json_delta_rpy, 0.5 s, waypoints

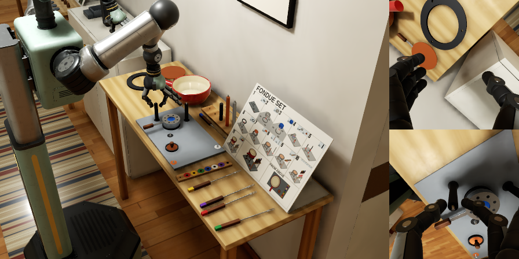R 423 -65 100, 1 0 -100, 90 -43 1, 22, tips 0 -21 145, 23 102 129, 0 19 147, -23 102 129. L 492 422 203, 24 -24 -94, -53 78 -33, 88, tips 0 54 145, 23 -52 147, 0 -52 147, -23 -52 147. Base. Camera -223 -1559 1135, 39 71 -59, 87 -49 -1

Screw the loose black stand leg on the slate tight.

{"right": {"position": {"x": -0.9, "y": -0.1, "z": -0.2}, "rotation": {"roll": 0.0, "pitch": 0.0, "yaw": 0.1}, "grip": 0.00, "thumb": {"thumb_x": 0.0, "thumb_y": 6.0, "thumb_z": 0.0}, "index": {"index_x": 0.0, "index_y": 0.2, "index_z": 0.0}, "middle": {"middle_x": 0.0, "middle_y": -6.0, "middle_z": 0.0}, "ring": {"ring_x": 0.0, "ring_y": -0.7, "ring_z": 0.7}}, "left": {"position": {"x": -0.1, "y": 0.1, "z": 0.0}, "rotation": {"roll": 0.1, "pitch": 0.0, "yaw": 0.0}, "thumb": {"thumb_x": 0.0, "thumb_y": 0.0, "thumb_z": 0.1}, "index": {"index_x": 0.0, "index_y": -0.4, "index_z": 0.0}, "middle": {"middle_x": 0.0, "middle_y": -0.3, "middle_z": 0.0}, "ring": {"ring_x": 0.0, "ring_y": -0.4, "ring_z": 0.0}}, "base": {"forward": -0.1, "left": 0.1, "turn_left": 0.0}}
